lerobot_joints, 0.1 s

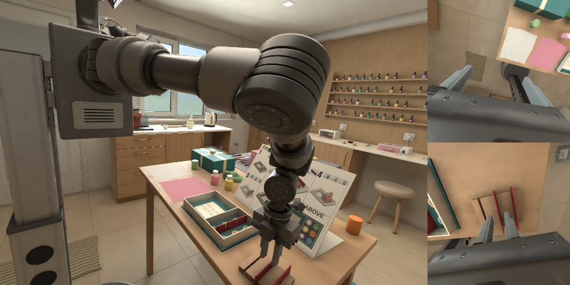R joints 82 73 -118 100 -55 -8 110, 378 -538 66, 0 0 -100, 8 -100 0, 24. L joints -18 138 24 112 -67 40 139, 428 428 468, 0 0 -100, 0 -100 0, 110. Torso joints 853. Base. Camera -27 -772 466, 60 77 -22, 79 -60 8
{"right_j1.pos": 82.3, "right_j2.pos": 73.3, "right_j3.pos": -117.8, "right_j4.pos": 99.5, "right_j5.pos": -55.3, "right_j6.pos": -7.8, "right_j7.pos": 110.0, "right_grip.pos": 22, "left_j1.pos": -18.3, "left_j2.pos": 138.3, "left_j3.pos": 23.6, "left_j4.pos": 112.3, "left_j5.pos": -66.9, "left_j6.pos": 40.1, "left_j7.pos": 139.0, "left_grip.pos": 100, "t1.pos": 852.6, "forward.pos": 0.0, "left.pos": 0.0, "turn_left.pos": 0.0}

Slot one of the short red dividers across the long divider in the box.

{"right_j1.pos": 80.6, "right_j2.pos": 70.6, "right_j3.pos": -117.8, "right_j4.pos": 95.7, "right_j5.pos": -53.8, "right_j6.pos": -6.1, "right_j7.pos": 108.8, "right_grip.pos": 22, "left_j1.pos": -18.3, "left_j2.pos": 138.4, "left_j3.pos": 23.6, "left_j4.pos": 112.2, "left_j5.pos": -66.9, "left_j6.pos": 40.1, "left_j7.pos": 139.0, "left_grip.pos": 100, "t1.pos": 852.6, "forward.pos": 0.0, "left.pos": 0.0, "turn_left.pos": 0.0}
